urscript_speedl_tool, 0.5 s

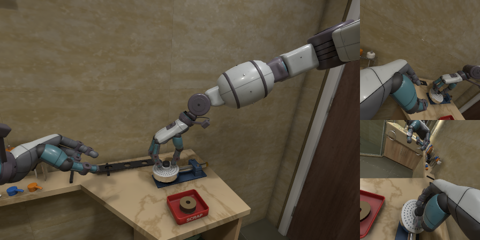R -27 391 619, 1 100 1, -99 1 -15, 33, tips 21 31 153, 33 84 155, 9 85 154. L -219 283 431, 78 50 38, 42 4 -91, 29, tips 22 -24 153, 22 -92 155, 8 -54 93. Base. Camera 476, 2 33 94, 100 -6 0

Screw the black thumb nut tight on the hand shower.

speedl(in_tool([0.000, 0.001, 0.000, 0.00, -0.02, -1.06]), a=5) # right
rq_move(186) # right
set_thumb([0.000, 0.000, 0.000]) # right
set_index([0.000, 0.000, 0.000]) # right
set_middle([0.000, 0.000, 0.000]) # right
speedl(in_tool([0.000, 0.000, 0.000, 0.00, 0.00, 0.00]), a=5) # left
rq_move(193) # left
set_thumb([0.000, 0.000, 0.000]) # left
set_index([0.000, 0.000, 0.000]) # left
set_middle([0.000, 0.000, 0.000]) # left
set_base([0.000, 0.000, 0.000])
